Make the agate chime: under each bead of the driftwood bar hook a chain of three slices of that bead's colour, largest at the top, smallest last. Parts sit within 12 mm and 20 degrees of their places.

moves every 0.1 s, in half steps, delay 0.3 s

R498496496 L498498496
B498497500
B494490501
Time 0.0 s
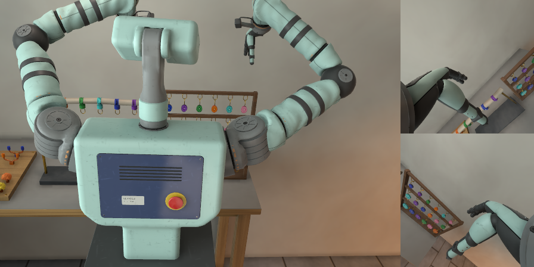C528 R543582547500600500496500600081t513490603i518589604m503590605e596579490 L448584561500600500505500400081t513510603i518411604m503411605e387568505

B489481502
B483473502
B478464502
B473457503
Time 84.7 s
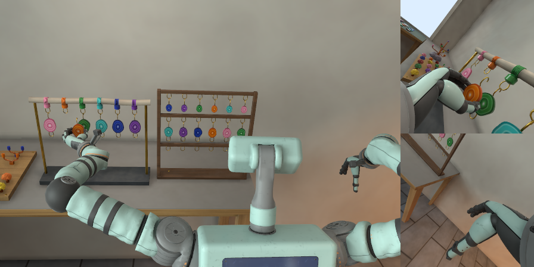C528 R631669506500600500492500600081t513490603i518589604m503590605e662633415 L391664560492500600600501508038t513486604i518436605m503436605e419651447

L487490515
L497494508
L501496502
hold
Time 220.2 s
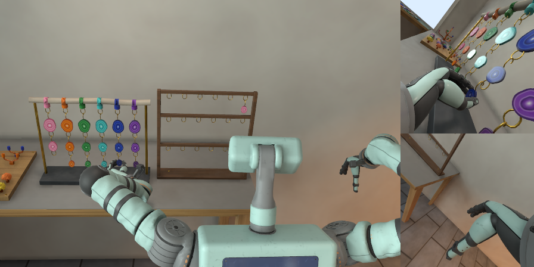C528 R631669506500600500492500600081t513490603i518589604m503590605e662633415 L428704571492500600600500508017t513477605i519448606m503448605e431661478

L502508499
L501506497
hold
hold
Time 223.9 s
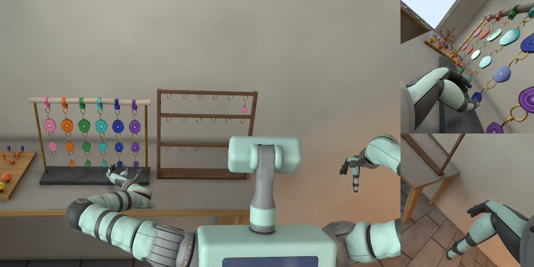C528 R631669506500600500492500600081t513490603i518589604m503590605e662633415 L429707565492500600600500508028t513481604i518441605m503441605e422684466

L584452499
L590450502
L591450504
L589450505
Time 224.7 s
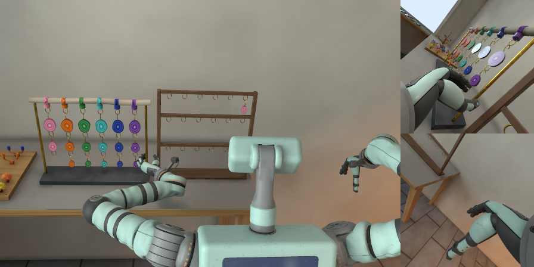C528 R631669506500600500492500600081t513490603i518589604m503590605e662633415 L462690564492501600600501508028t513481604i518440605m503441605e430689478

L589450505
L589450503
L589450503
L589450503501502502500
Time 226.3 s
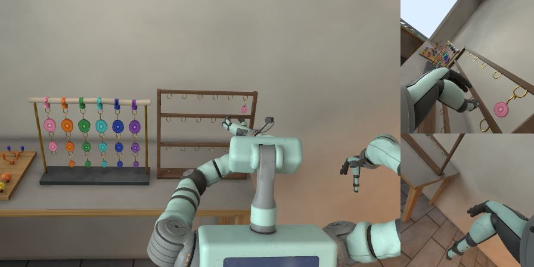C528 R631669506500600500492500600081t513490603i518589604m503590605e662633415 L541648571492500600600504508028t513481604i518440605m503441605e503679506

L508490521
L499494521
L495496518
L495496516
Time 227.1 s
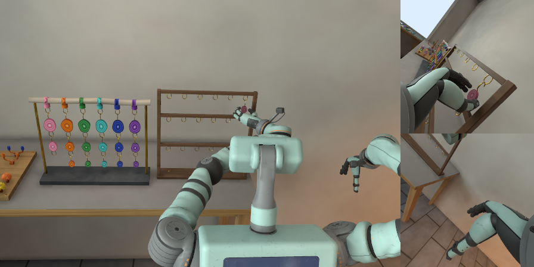C528 R631669506500600500492500600081t513490603i518589604m503590605e662633415 L549643580493500600600505507028t513481604i518440605m503441605e515664502

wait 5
L496498495
hold
hold
hold
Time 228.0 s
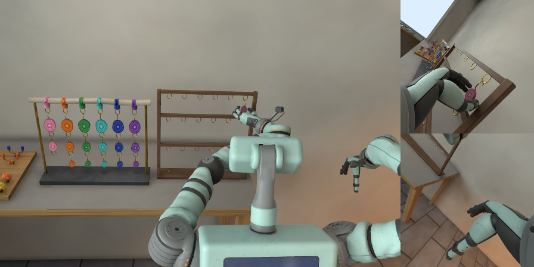C528 R631669506500600500492500600081t513490603i518589604m503590605e662633415 L549643581493500600600505507028t513481604i518440605m503441605e516663502

Lt500495500i500505500m500504500
hold
Li500505500m500504500
Lt500496500i500505500m500504500
L498490496t500501500i500505500m500504500
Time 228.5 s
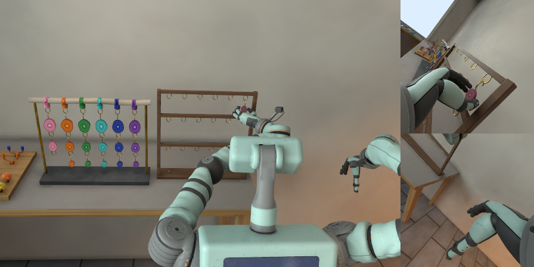C528 R631669506500600500492500600081t513490603i518589604m503590605e662633415 L549643581493500600600505507024t513479604i518443605m503442605e515663502

L497484495t500499500i500501500m500499500
L498484492t501493498i500503498m500500499
L497484490t501487497i499505498m500501499
L497488486t501485496i499508498m500504499
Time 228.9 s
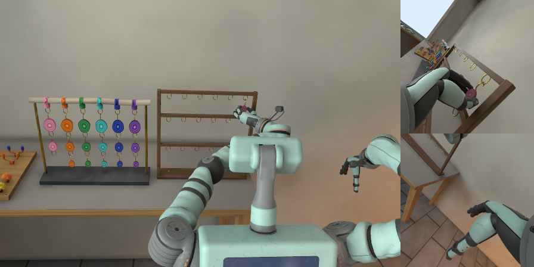C528 R631669506500600500492500600081t513490603i518589604m503590605e662633415 L549642581493500600600505507019t513478605i518447606m503446605e516663502

L497494481t501487497i499508498
L498496479i500510497m500506498
L497498475e493506504
L486502471t501488496i500509497
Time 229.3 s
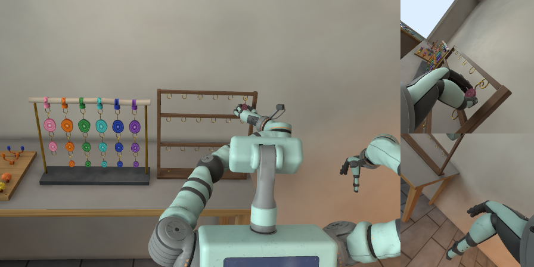C528 R631669506500600500492500600081t513490603i518589604m503590605e662633415 L549640579493500600600505507017t513475604i517446605m503445605e515662502

L472508469
L448516472
L428522475
L410528480501498497500
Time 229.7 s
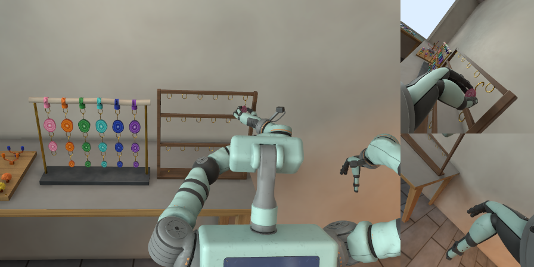C528 R631669506500600500492500600081t513490603i518589604m503590605e662633415 L547641574493500600600505507016t513476604i518448605m503446605e512665503

L398532483
L393534486
L392534489
L393534490
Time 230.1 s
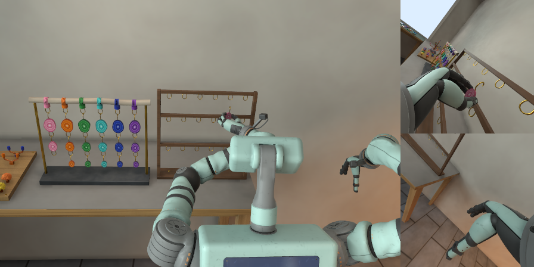C528 R631669506500600500492500600081t513490603i518589604m503590605e662633415 L531647570493500600600504507016t513476604i518448605m503446605e497678507

L394534492
L395534491499498498500e396506469
L395534489
L395534489
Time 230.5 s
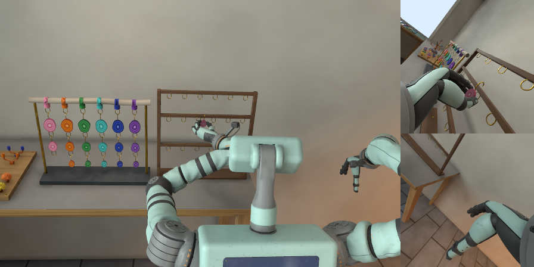C528 R631669506500600500492500600081t513490603i518589604m503590605e662633414 L507655567493500600600504507016t513476604i518448605m503446605e475687505

L395534489
L395532489
L395532489499500498500
L397532490
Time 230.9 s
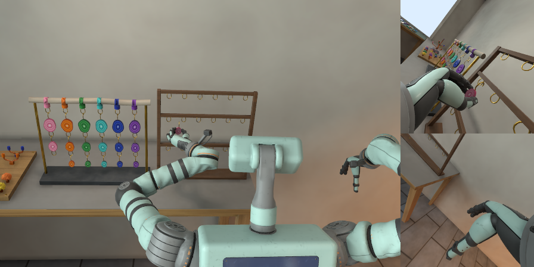C528 R631669506500600500492500600081t513490603i518589604m503590605e662633414 L484663566493500600600503507016t513476604i518448605m503446605e451688496

L397532490
L397534490
L395534491
L396532489501498497500
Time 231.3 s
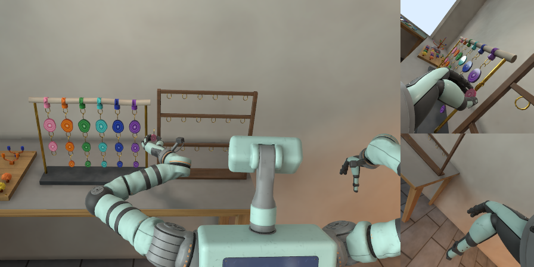C528 R631669506500600500492500600081t513490603i518589604m503590605e662633415 L461671564493500600600503507016t513476604i518448605m503446605e432683481

L398532488
L397532490
L397532490
L397532490499500498500
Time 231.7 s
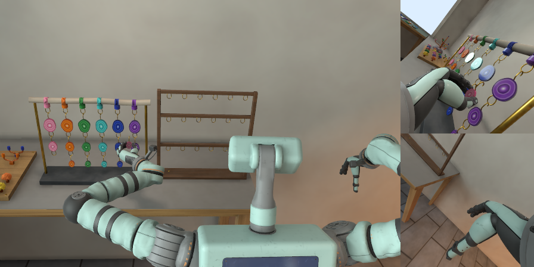C528 R631669506500600500492500600081t513490603i518589604m503590605e662633415 L437679562493500600600502507016t513476604i518448605m503446605e421677465

L399532490
L398532488
L397534490
L397534490
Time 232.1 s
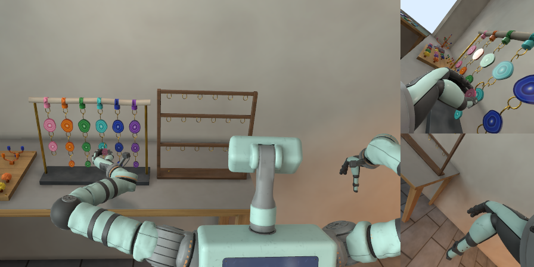C528 R631669506500600500492500600081t513490603i518589604m503590605e662633415 L414687561493500600600501507016t513476604i518448605m503446605e416672454

L399532490
L399532494
L403532498
L418526505501500497500
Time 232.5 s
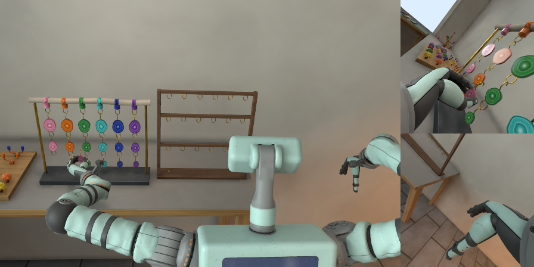C528 R631669506500600500492500600081t513490603i518589604m503590605e662633415 L391695559493500600600501507016t513476604i518448605m503446605e415672450

L436520509
L455512513
L471506514500498500500
L487502511
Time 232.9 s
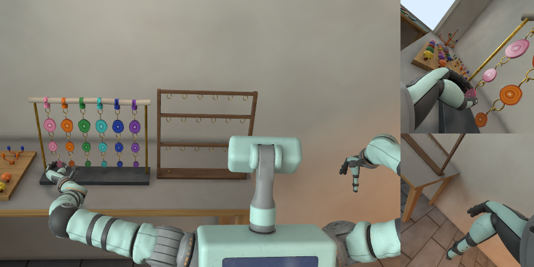C528 R631669506500600500492500600081t513490603i518589604m503590605e662633415 L370702560493500600600500507016t513476604i518448605m503446605e416677452

hold
hold
hold
hold
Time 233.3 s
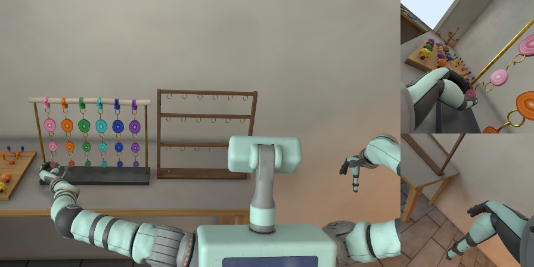C528 R631669506500600500492500600081t513490603i518589604m503590605e662633415 L364705562493500600600500507016t513476604i518448605m503446605e417682457

hold
L504494500
L507494501
hold
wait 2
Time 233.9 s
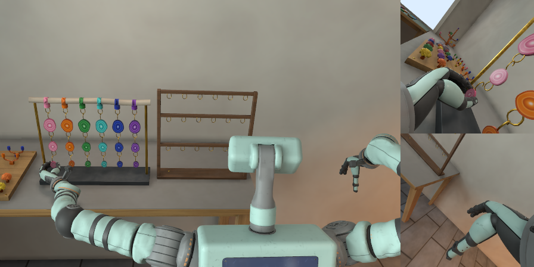C528 R631669506500600500492500600081t513490603i518589604m503590605e662633415 L365705563493500600600500507016t513476604i518448605m503446605e418682457

L498494505
L497494513
L498494514
L501494515
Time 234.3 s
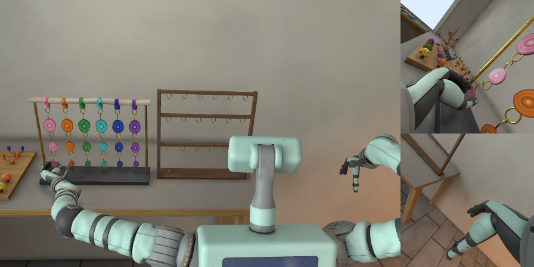C528 R631669506500600500492500600081t513490603i518589604m503590605e662633415 L365704563493500600600500507016t513476604i518448605m503446605e418682457

L500496513
L500500509
L501506502
L502510499
